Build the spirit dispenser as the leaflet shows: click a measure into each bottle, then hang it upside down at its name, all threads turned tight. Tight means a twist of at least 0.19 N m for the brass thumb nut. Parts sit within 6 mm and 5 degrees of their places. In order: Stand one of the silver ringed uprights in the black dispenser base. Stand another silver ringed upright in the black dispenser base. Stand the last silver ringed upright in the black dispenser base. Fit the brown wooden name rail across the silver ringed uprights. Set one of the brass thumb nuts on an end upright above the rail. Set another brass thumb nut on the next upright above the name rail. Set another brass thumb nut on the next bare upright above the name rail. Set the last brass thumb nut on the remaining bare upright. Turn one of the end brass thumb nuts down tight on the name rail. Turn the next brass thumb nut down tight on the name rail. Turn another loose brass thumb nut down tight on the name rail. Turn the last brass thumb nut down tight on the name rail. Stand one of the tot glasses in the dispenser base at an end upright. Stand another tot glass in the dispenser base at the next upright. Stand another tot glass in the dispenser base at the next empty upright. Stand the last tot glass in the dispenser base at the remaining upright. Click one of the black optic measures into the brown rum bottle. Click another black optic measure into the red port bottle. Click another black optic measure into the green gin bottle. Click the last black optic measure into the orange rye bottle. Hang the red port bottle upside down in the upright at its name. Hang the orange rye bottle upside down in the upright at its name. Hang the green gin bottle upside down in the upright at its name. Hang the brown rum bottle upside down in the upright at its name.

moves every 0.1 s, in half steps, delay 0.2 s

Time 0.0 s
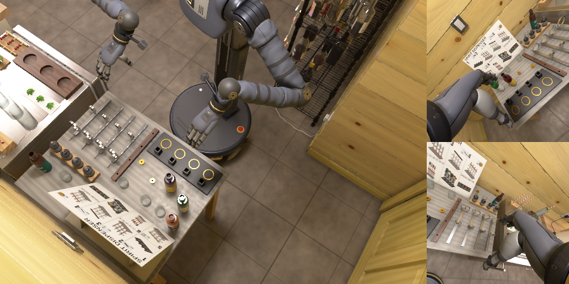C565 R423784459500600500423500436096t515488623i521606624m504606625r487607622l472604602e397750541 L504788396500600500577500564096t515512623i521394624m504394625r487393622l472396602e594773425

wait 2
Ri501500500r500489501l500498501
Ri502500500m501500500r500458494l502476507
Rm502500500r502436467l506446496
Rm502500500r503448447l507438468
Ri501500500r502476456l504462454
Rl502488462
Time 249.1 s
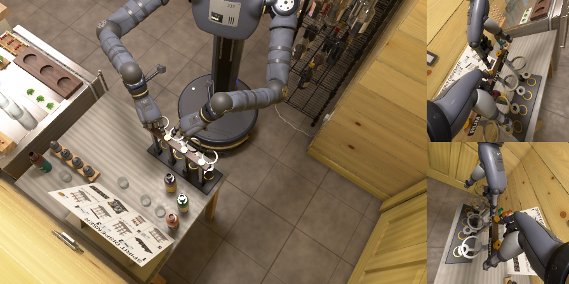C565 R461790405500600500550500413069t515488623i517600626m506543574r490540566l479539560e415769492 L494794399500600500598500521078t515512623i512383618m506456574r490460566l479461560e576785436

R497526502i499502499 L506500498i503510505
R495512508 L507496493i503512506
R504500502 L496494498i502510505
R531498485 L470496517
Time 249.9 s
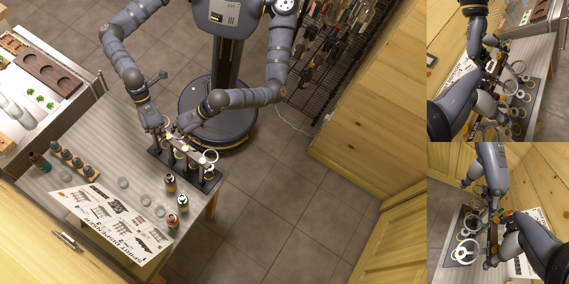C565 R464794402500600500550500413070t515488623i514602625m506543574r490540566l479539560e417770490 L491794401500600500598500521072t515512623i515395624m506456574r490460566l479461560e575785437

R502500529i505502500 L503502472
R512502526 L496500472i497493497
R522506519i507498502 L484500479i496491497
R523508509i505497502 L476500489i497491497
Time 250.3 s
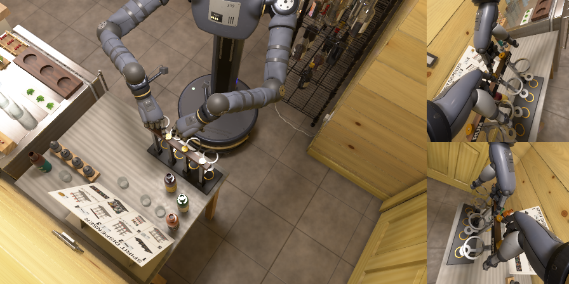C565 R464793407500600499549499413073t515488623i512609622m506543574r490540566l479539560e415771493 L491794396500600500598500520070t515512623i517400625m506456574r490460566l479461560e573783436

R523508507i504496502 L469502492i496488495
R520504506i500498501 L467502490i498485494
R504502514i498499500e493494507 L480502484
R473502529i497500500 L511502472i501481493
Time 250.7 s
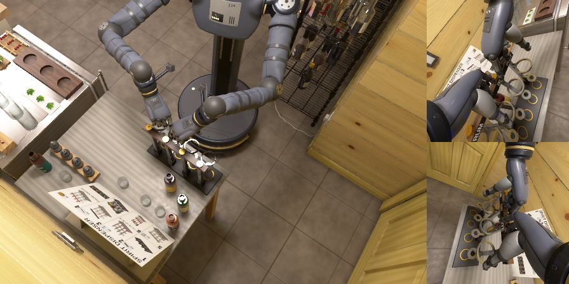C565 R470794410500600500550500413072t515488623i518606624m506543574r490540566l479539560e415772493 L487793393500600500598500521067t515512623i513404626m506456574r490460566l479461560e569780436

R448500514 L537502488i501480492
R437500464i499502499 L558502535i500483492
R450500437 L555504560i501499500
R482498450 L532502546i501505502
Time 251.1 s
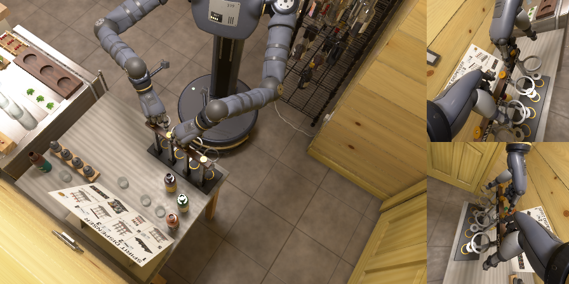C565 R462794412500600500550500413071t515488623i515605624m506543574r490540566l479539560e412771497 L491794392500600500598500521074t515512623i514390622m506456574r490460566l479461560e571780435

R508500471 L503502527
R515502486 L481502519
R521502499 L470502505i500501501
R527502516 L463498486
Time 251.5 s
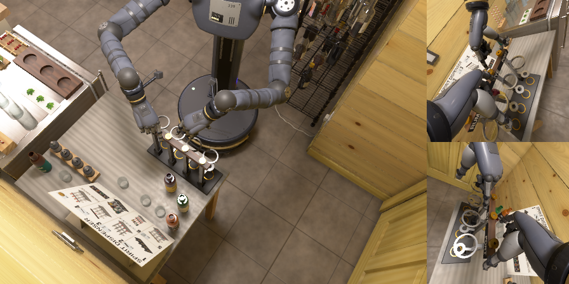C565 R460794402500600501550500413072t515488623i515606624m506543574r490540566l479539560e416770492 L496794400500600500598500521073t515512623i515394623m506456574r490460566l479461560e579786437

R528502525 L468496475
R516502525 L481498477
R511502521 L493502481i497491497
R510502512i507495503 L498504485i495485495
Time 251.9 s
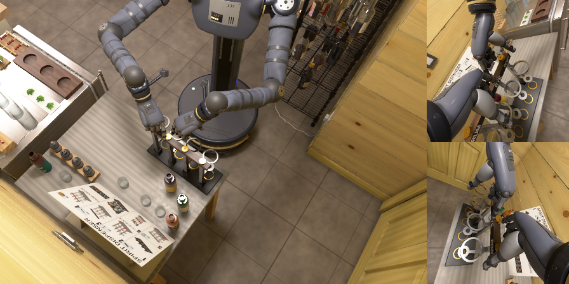C565 R464794405500600500548500413073t515488623i510608622m506543574r490540566l479539560e416771492 L489793398500600500598500520067t515512623i519405627m506456574r490460566l479461560e573783436

R512504507i508491505 Li494481493
Ri508490505 Li495483493
Ri506490504 Li495482493
R497504499i505491504 L500500493i494482492
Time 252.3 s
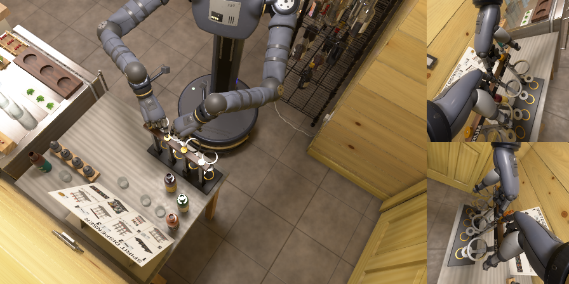C565 R465793407500600498549498413074t515488623i514610622m506543574r490540566l479539560e415771493 L489794397500600500598500520068t515512623i518402626m506456574r490460566l479461560e571782436

R497488499i504491503 L508502497i494481491
R493480497i502492503 L516502499i493482491
R484486489i499498500 L521500503i493485492
R473494484i497504498 L523500507
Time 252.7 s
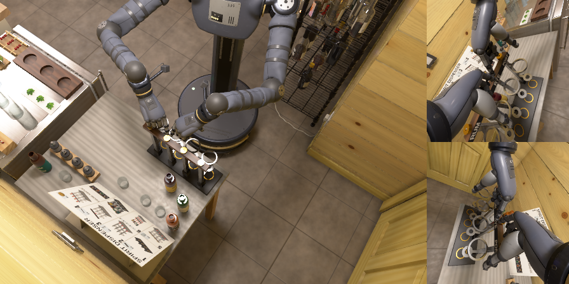C565 R465791408500600499550499413070t515488623i519601625m506543574r490540566l479539560e415770493 L491794398501600500598499520072t515512623i516394624m506456574r490460566l479461560e573783436

R470500483i496505498 L523502507
R477508486 L519500507i499497498
R490522495 L512500504i502504502
R497526502 L506500498i504509505
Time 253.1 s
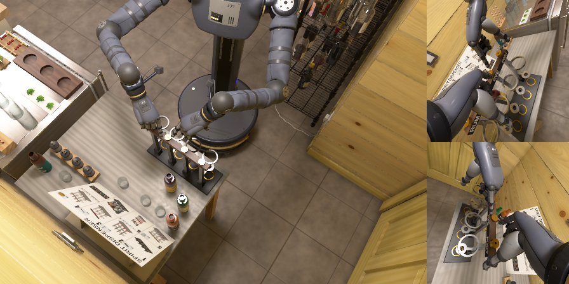C565 R459790404500600500550500413070t515488623i516602625m506543574r490540566l479539560e415769492 L495795399500600500598500521078t515512623i510382617m506456574r490460566l479461560e577786437

R494512509 L506496494i504508505
R504500502 L496494498i503505502
R529498486 L469496515
R541500483e517492478 L459500517
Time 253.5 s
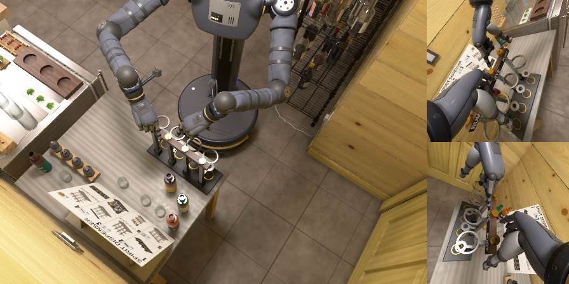C565 R458794405500600500550500413072t515488623i515605624m506543574r490540566l479539560e414770493 L497794398500600500598500521073t515512623i514393623m506456574r490460566l479461560e579786437

R526500500e503492493 L476500499
R509500518e492502510 L494500483
R500500526 L504500476
R504500528i504497502 L503500472
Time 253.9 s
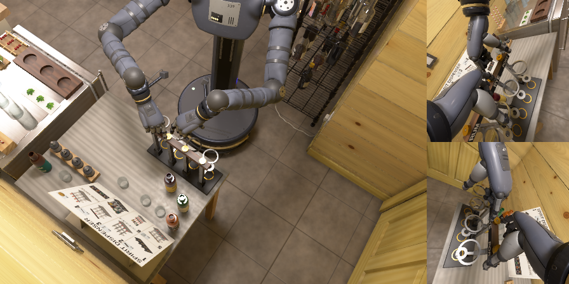C565 R464794403500600500549500413072t515488623i513607623m506543574r490540566l479539560e417769490 L490794400500600500598500520071t515512623i517397624m506456574r490460566l479461560e574785437

R512504526 L497502469i496496499
R518506517i504495502 L486502478i496496498
R520506509i504495502 L474500488i496494497
R522508505i503495502 L470500493i496490496
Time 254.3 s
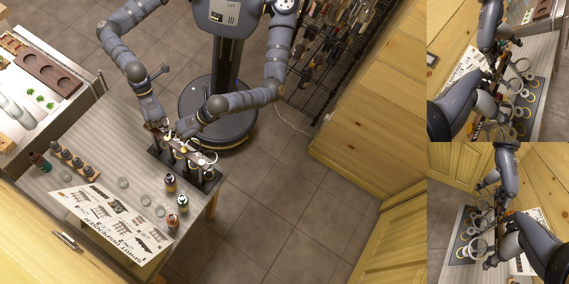C565 R466793408500600499549499413073t515488623i514608622m506543574r490540566l479539560e414770494 L490794395500600500598500520069t515512623i517400626m506456574r490460566l479461560e572782436

R521506508i501498501 L467502490i496484494
R505502516i499501500 L481504481i498481493
R475502528i498502499 L512504471i499478492
R446500513 L539504487i499478491
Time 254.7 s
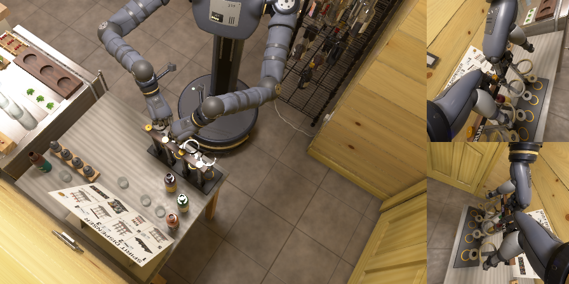C565 R471793411500600500550500413071t515488623i517604625m506543574r490540566l479539560e415771493 L486793393500600500598500521066t515512623i513407627m506456574r490460566l479461560e568780436

R436500463 L556500536i500482492
R461500435 L544500565i502500500
R512498445 L501500554i502506503
R538498471 L472502527
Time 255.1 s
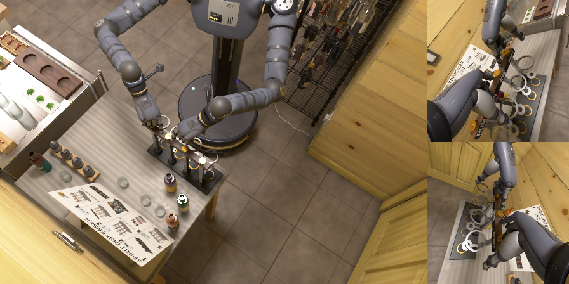C565 R459794408501600500550500413070t515488623i515602625m506543574r490540566l479539560e412771496 L494794396500600499598500521076t515512623i513387620m506456574r490460566l479461560e574783436

R523500499 L474500500i501502501
R505502518i500504499 L488500484
R498502527i502504499 L499500477
R504500528i503502500 L502500473i498494498
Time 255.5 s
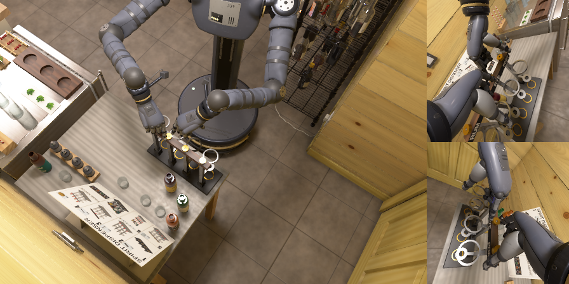C565 R464794403500600500549500413071t515488623i513604624m506543574r490540566l479539560e417770490 L491794400500600500598500521070t515512623i516398625m506456574r490460566l479461560e574785437

R512500526i505498502 L494500473i497492497
R518506521i505496502 L484500479i496491496
R521506510i504496502 L476500489i497491496
R525506506i503495502 L470502490i496487495
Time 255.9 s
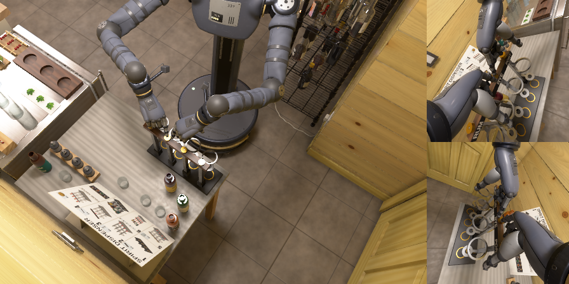C565 R465793408500600499549499413074t515488623i514609622m506543574r490540566l479539560e414771494 L490794395500600500598500520069t515512623i517400626m506456574r490460566l479461560e572782436

R525506506i501497501e505496492 L466502488i497483494
R507504515i499500500 L481504481i498480493
R472500530i498501500 L511504472i500478492
R446500516 L537504488i500480492
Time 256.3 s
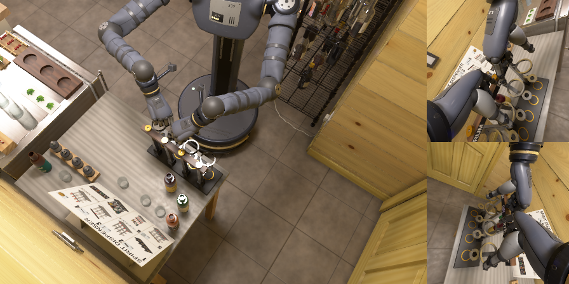C565 R471794410500600500550500413071t515488623i517604624m506543574r490540566l479539560e415771493 L486793392500600500598500521067t515512623i513404626m506456574r490460566l479461560e568780436

R436500463i499500500 L556500536i500484493e565532501
R451500434 L553502561i501502501
R484500449 L532504546i502510505
R506500472 L504504526i501511505
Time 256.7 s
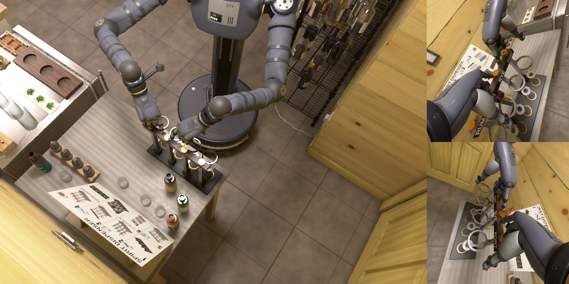C565 R459794408501600500550500413071t515488623i516605624m506543574r490540566l479539560e412770496 L494794396500600499598500521078t515512623i514382618m506456574r490460566l479461560e575782435

R513502487 L483502518i501507503
R522502500 L470502505
R529502515 L463498486
R528502525 L468496475
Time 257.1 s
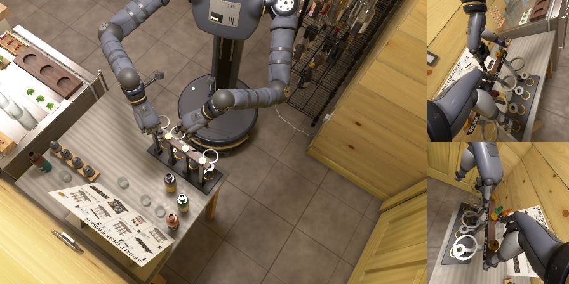C565 R461794402500600500550500413072t515488623i516606624m506543574r490540566l479539560e416770491 L494794401500600500598500521073t515512623i515394623m506456574r490460566l479461560e578786437

R516502525 L481496477
R511502521 L491500482i497491497
Ri507495503 Li497485495
R510508508i508492504 Li496483494
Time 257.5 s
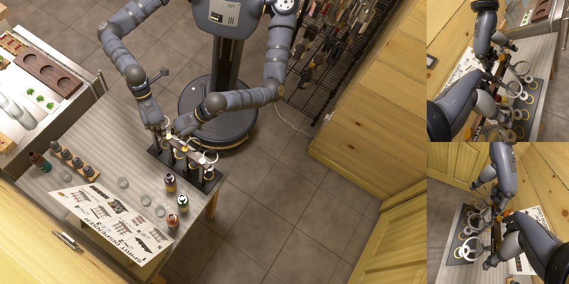C565 R464794406500600499548500412074t515488623i510611621m506543574r490540566l479539560e415771493 L489793398500600500598500520066t515512623i520407627m506456574r490460566l479461560e572782436

Ri506492504 Li496485494
Li495484493
R497504499i505492504 L501500494i495483493
R500486500i504491504 L510502496i494481492
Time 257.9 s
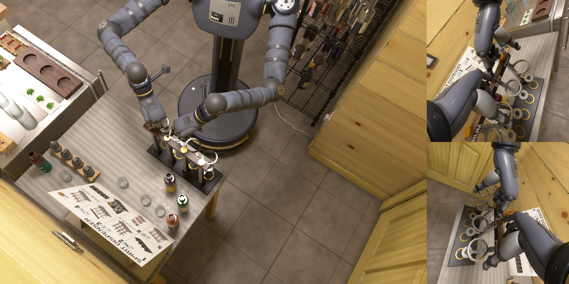C565 R465793407500600498549498413074t515488623i515609622m506543574r490540566l479539560e415771494 L489794397500600500598500520068t515512623i519402626m506456574r490460566l479461560e572782436

R495478496i503492503 L516502499i493482491
R483484487i500498501 L521500503i493485492
R473496484i497504499 L522498505i492489493
R470500483i497505498 L524502508
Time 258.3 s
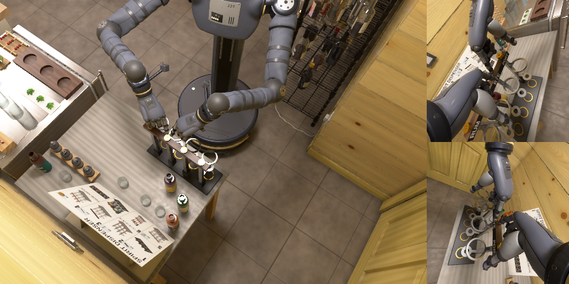C565 R464790407500600500550500413069t515488623i519600626m506543574r490540566l479539560e415769493 L492794398501600500598499520073t515512623i516392623m506456574r490460566l479461560e574783436

R475506487i497504498 L520502509i499497498
R490522495 L512500504i504505503
R497526502e495508510 L506498498i505507504
R494514509i500501500e490500514 L506496494i504506503
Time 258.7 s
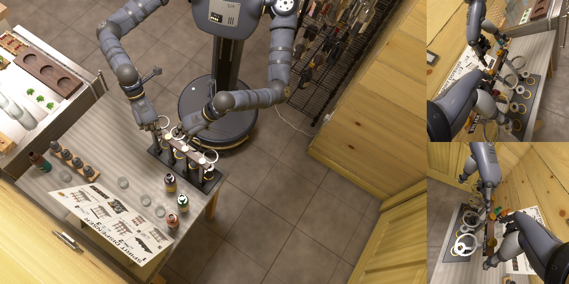C565 R459791404500600500550500413071t515488623i516605624m506543574r490540566l479539560e415769492 L496794399500600500598500521076t515512623i510387620m506456574r490460566l479461560e578786437

R504500502 L494496499
R531498485 L469498515
R541500483 L460498516
R527500502 L476498499
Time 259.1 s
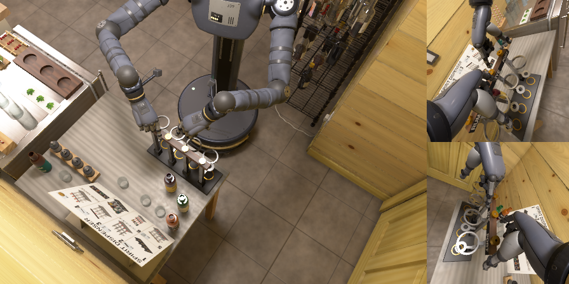C565 R459793404500600500550500413072t515488623i515606624m506543574r490540566l479539560e414769493 L495794399500600500598500521072t515512623i515394624m506456574r490460566l479461560e579785436

R509498518 L492498484
R498500527 L501500476
R499500529i503496502 L502500473i498495498
R507504526i503494503 L494500475i497495498
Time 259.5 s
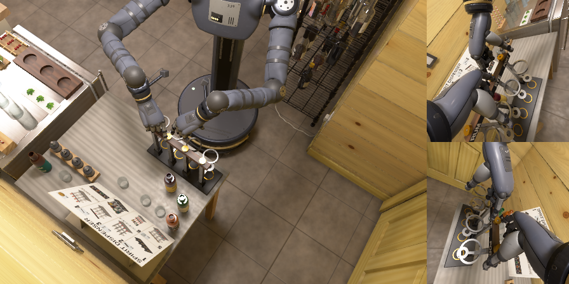C565 R464793404500600500549500413074t515488623i512610621m506543574r490540566l479539560e416770491 L491794399500600500598500520070t515512623i518399625m506456574r490460566l479461560e574784436

R516506518 L484500482i498495498
R521506510i503495502 L475500490i498493497
R522506505i502496502 L470502493i498489496
R522504505i501499500 L467504490i498485495
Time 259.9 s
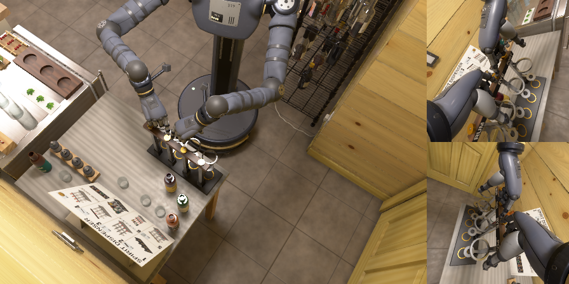C565 R467793409500600499550499413072t515488623i515606624m506543574r490540566l479539560e414770494 L489793394500600500598500521068t515512623i516403626m506456574r490460566l479461560e572781436

R506502513i499502499 L480506484
R473502529 L511506472i501482495
R445500514 L537504488i501484495
R434500464 L556500536i500490496
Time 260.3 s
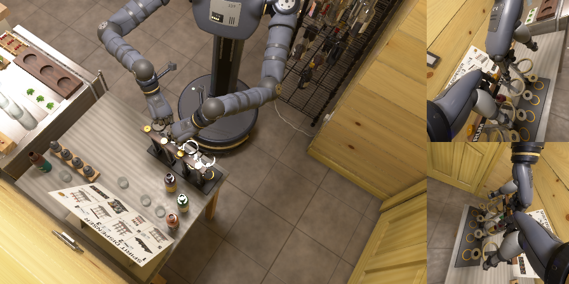C565 R470793412500600500550500413070t515488623i516601625m506543574r490540566l479539560e415771493 L487793391499600500598501521069t515512623i514401625m506456574r490460566l479461560e568779435

R460500433 L544502565i501502501
R514498444 L501502554i501505503
R540498470 L472500527
R524500501 L475500502
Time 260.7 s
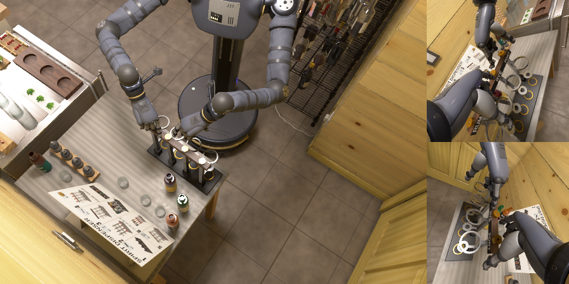C565 R460794405501600501550500413070t515488623i516602625m506543574r490540566l479539560e414770494 L495794399500600499598500521074t515512623i515390622m506456574r490460566l479461560e577784436

R504502521 L488500484i500501500
R498502527i501504499 L499500477i499497499
R503500527 L502502473i497493497
R512502526i504500501e486498516 L494500473i497490496
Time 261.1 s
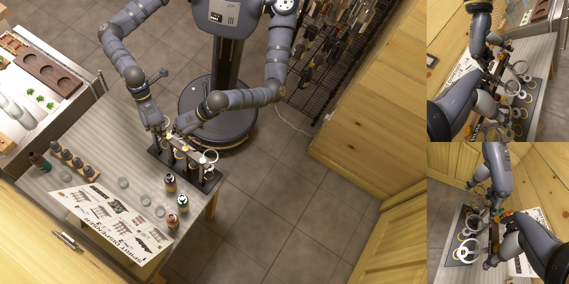C565 R464793405500600500549500413072t515488623i512606623m506543574r490540566l479539560e416770491 L490793399500600500598500520069t515512623i518401626m506456574r490460566l479461560e574784436

R520504520i505498501 L483500480i497489496
R521506510i504497502 L475500490i498489496
R525506506 L470502493i497486495
R523504507i501498501 L467504490i498481493
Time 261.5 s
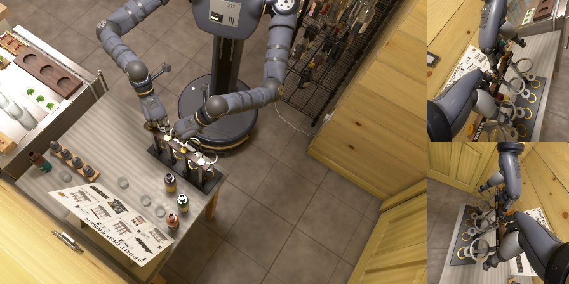C565 R467793409500600499550499413073t515488623i515608623m506543574r490540566l479539560e414770494 L489793394500600500598500521068t515512623i516403627m506456574r490460566l479461560e572781436

R504502514i499499500 L479504482i500479492
R472502527i498500500 L511504472i501477492
R445500514 L536502489i502479491
R435500465 L554500537i500483492
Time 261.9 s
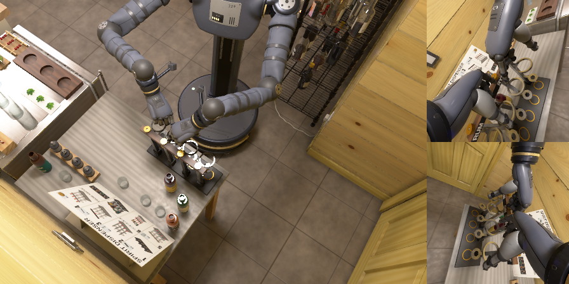C565 R470793412500600500550500413072t515488623i517605624m506543574r490540566l479539560e414771494 L487794391500600500598500521069t515512623i514400625m506456574r490460566l479461560e568779436

R452500436 L554504563i501502501
R484500449 L533504545i501511505
R508500471 L506502525i501513506
R516502488 L482502516
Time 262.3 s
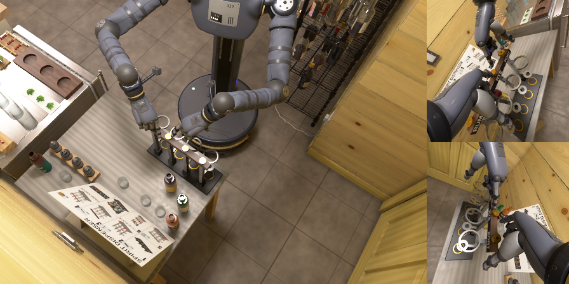C565 R458794405500600501550500413072t515488623i515606624m506543574r490540566l479539560e414770495 L496794398500600499598500521077t515512623i515384619m506456574r490460566l479461560e578785436

R522502500 L468502506
R527502516 L461498487
R528502525 L468496475
R516502525 L482498476
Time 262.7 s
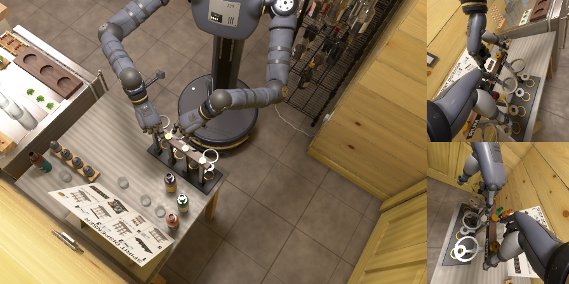C565 R462794403500600500550500413072t515488623i515606624m506543574r490540566l479539560e416770491 L492794400500600500598500521072t515512623i516394623m506456574r490460566l479461560e576786437

R511502521i506498502 L493502481i497491497
Ri507495503 Li495485496
Ri506493503 Li496487495
Ri505493503 Li496486495
